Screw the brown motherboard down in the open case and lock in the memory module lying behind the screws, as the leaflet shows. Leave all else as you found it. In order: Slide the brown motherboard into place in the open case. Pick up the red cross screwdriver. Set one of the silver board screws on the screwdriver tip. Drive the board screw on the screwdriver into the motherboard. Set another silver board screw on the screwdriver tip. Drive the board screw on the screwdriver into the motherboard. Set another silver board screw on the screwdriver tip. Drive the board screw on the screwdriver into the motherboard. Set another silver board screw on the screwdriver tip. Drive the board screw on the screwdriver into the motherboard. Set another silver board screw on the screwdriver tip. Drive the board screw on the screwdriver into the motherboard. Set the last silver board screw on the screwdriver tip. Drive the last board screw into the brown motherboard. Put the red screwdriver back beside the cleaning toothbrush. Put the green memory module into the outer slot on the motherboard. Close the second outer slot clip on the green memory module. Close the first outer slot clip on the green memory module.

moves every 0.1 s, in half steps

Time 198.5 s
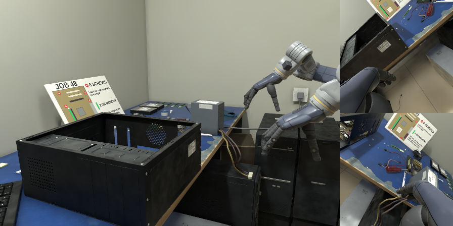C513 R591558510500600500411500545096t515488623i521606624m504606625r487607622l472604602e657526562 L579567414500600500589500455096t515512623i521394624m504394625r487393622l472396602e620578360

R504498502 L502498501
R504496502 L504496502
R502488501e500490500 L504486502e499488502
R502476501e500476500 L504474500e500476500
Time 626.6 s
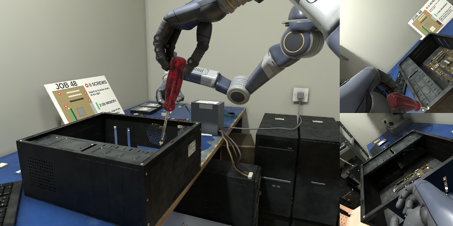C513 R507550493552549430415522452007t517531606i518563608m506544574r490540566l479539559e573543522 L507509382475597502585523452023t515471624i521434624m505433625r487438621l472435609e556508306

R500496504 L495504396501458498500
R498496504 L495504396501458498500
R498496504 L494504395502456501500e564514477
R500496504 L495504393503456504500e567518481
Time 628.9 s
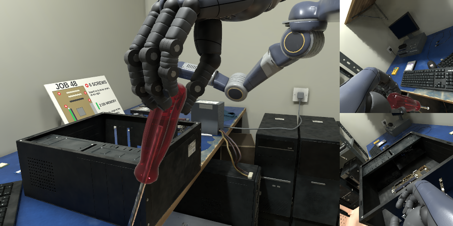C513 R505549496552549430415522452007t517531606i518563608m506544574r490540566l479539559e571540523 L503513320476596488590527535023t515471624i521434624m505433625r487438621l472435609e589518298

hold
B500500499
B500500494
B500500485
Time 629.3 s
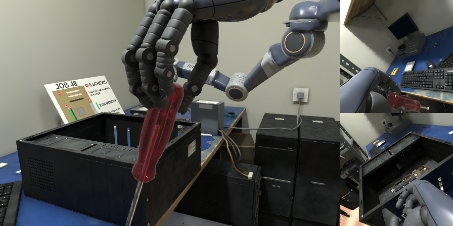C513 R506549497551549429414522453007t517531606i518563608m506544574r490540566l479539559e571540523 L502513322475596488590527534023t515471624i521434624m505433625r487438621l472435609e588518298

B500500474
B500500464
B500500456
B501500448
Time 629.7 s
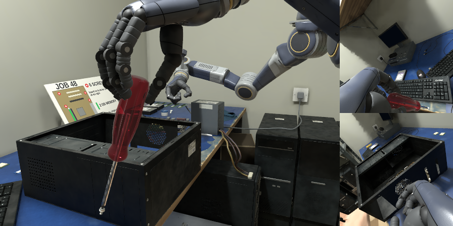C513 R516549511542549424409522464007t517531606i518563608m506544574r490540566l479539559e583540528 L491513337474596491593527523023t515471624i521434624m505433625r487438621l472435609e576518302

B501500440
B500499434
B500499429
B501500425
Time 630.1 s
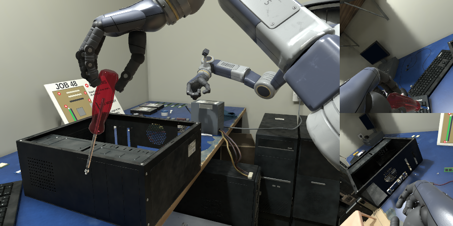C513 R537549531525549417404522484007t517531606i518563608m506544574r490540566l479539559e605540534 L476513366473596497596527503023t515471624i521434624m505433625r487438621l472435609e553518314

L504496500 B501500423
B500500422
B500499422
B500499424
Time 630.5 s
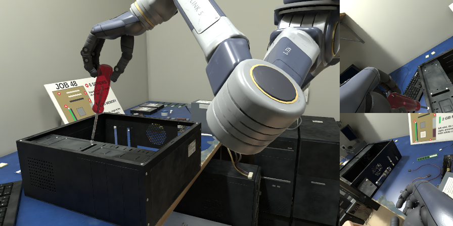C513 R566549548505549413403522507007t517531606i518563608m506544574r490540566l479539559e633540534 L468513402473596503594527480023t515471624i521434624m505433625r487438621l472435609e529518333

R504498500 B501500428
B501500432
B500500438
B500500445
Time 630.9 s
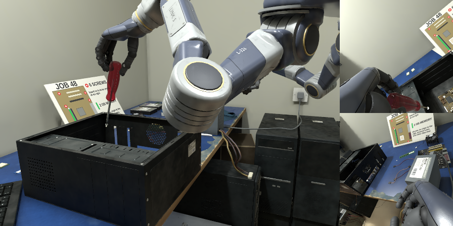C513 R594549557487549414406522527007t517531606i518563608m506544574r490540566l479539559e657540529 L467513434474596509588527461023t515471624i521434624m505433625r487438621l472435609e513518355

B500500453
Lt506462482i500521493m500517492 B500499461
B500500470
B500500480
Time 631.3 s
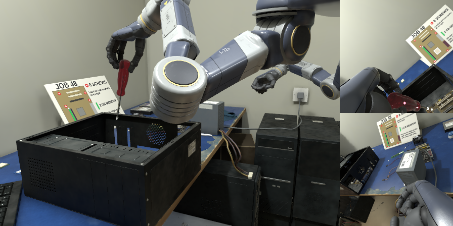C513 R609549559477549416410522537007t517531606i518563608m506544574r490540566l479539559e670540524 L470513451475596511583527452023t517471624i523434625m504433625r487438621l472435609e506518369

B500500491
B502502491
B505507480
B508510469
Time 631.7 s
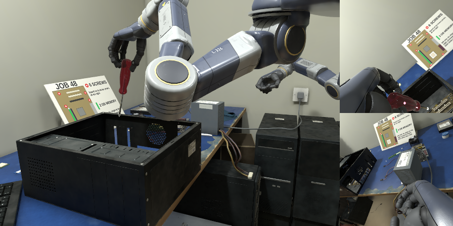C513 R614548559473549417412522542007t517531606i518563608m506544574r490540566l479539559e673540522 L470512458476596513581527448023t517471624i523434625m504433625r487438621l472435609e502518374

B508510470
B504506483
hold
hold
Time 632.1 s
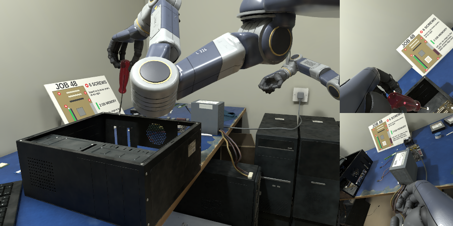C513 R617549560470549418414522545007t517531606i518563608m506544574r490540566l479539559e676540519 L468513466477596514578527444023t517471624i523434625m504433625r487438621l472435609e496518381

hold
hold
hold
hold
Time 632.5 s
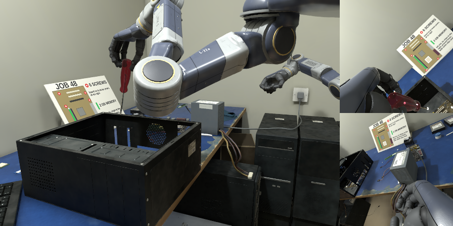C513 R617549560470549418414522545007t517531606i518563608m506544574r490540566l479539559e676540519 L469513466476596514578527444023t517471624i523434625m504433625r487438621l472435609e496518381

hold
hold
hold
L494498477500494500500
